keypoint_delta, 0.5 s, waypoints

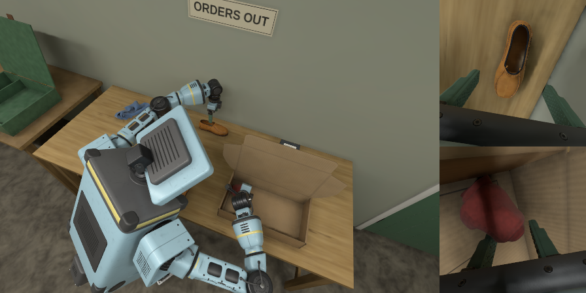R 201 1027 501, 25 72 65, 27 -69 67, 50. L 17 933 956, -1 100 0, 29 1 96, 100. Base. Camera 1071, 5 79 61, 100 -6 0

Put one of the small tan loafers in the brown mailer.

R534500487 L500500500
